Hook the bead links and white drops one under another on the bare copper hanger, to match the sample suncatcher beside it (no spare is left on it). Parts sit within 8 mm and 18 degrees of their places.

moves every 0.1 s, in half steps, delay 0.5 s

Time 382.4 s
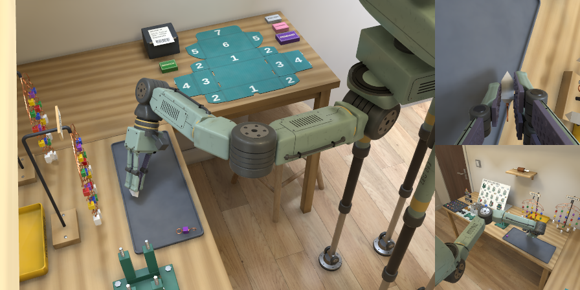C545 R432731446475579443443441443013e508671417

R482502473546480569500
R485504478538488561500e569576448
R485504484527494549500
R488502490516498534500
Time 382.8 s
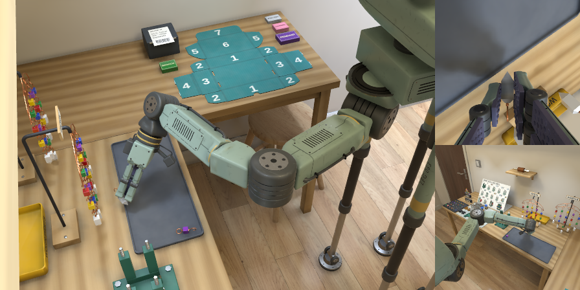C545 R426731439449576459509457410013e521682399

R489502491509500519500
R492502494504500510500
R492502497
R494500497
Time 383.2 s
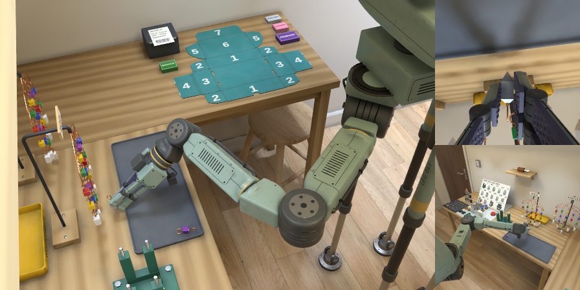C545 R423731434425559470530490405013e532695389

R496500498
hold
hold
hold
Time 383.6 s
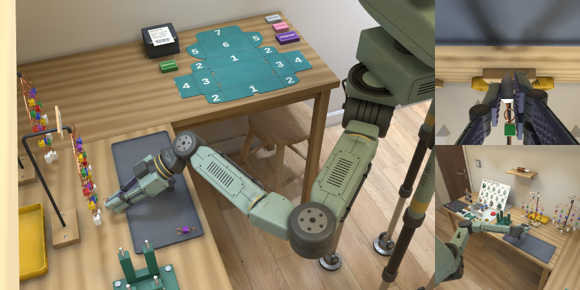C545 R421732433417550473531500405013e538703387

R497498497501500499500
R492498494
R487498493
R486500494
R486500494
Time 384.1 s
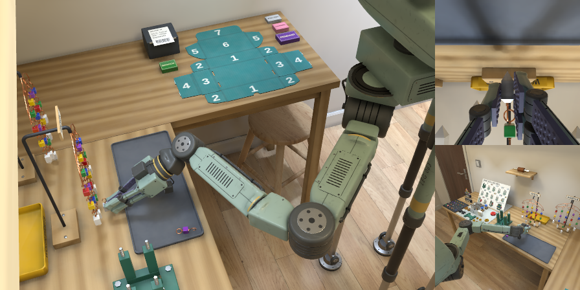C545 R420732432417550473531500405013e537703387

R487500495e491492505
R490502495
R493506498499500499500
R494510500
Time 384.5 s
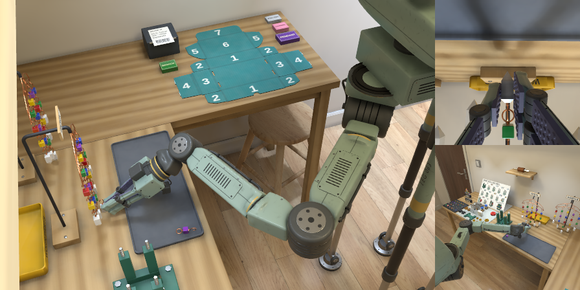C545 R418732431418550473531500405013e537703388

R496510498
R499506499
hold
hold
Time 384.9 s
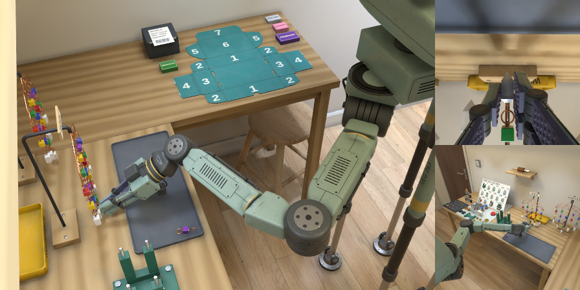C545 R416732430418550473531500405013e536702388

R500500500500500500510
R500500500500500500506
hold
hold
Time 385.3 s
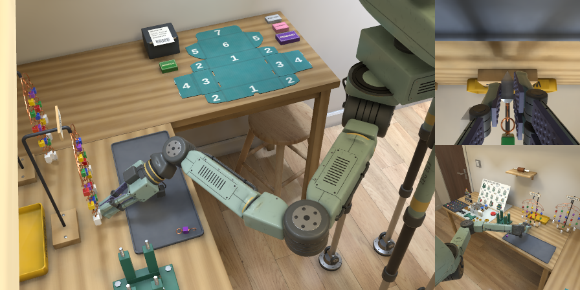C545 R415734430418551473531499405013e535703389

R501500501
R507500502
R515500505
R527500508
R535498511e516500491
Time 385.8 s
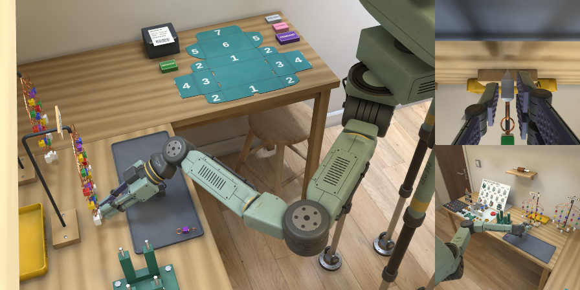C545 R415734430418551473531499405019e535703389

R538490511e517496489
R536484512e514490489
R529484508
R520488506
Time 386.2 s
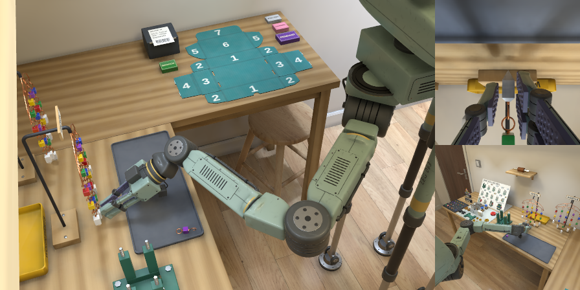C545 R417734430418551473531499405019e536703388

R508492503
hold
hold
hold
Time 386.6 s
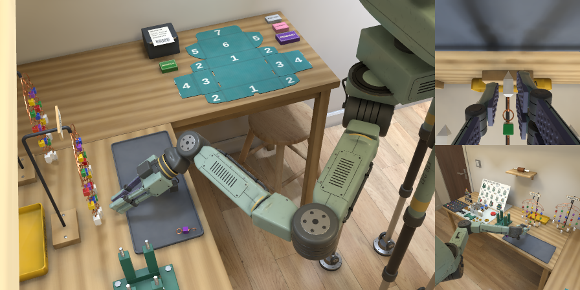C545 R425731433418551473531500405019e540702386

R506494503500500500540
R515486505500500500540
R531472509500500500540
R542458513500500500540e514474489
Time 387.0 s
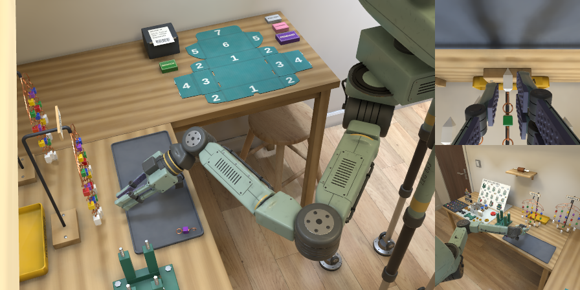C545 R427730434418551473531499405019e540702385

R548452516500500500540
R549450517500498500540
R548452516
R546454514e512474492
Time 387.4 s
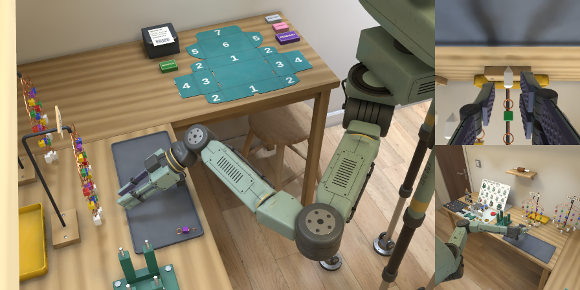C545 R429728435418551473531499405031e541701385

R535466511e509476495
R520480506
R508494503
R503498500
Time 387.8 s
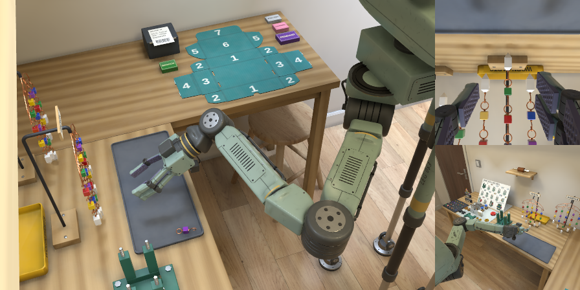C545 R440718438418550473532500405066e544697383

hold
hold
hold
hold
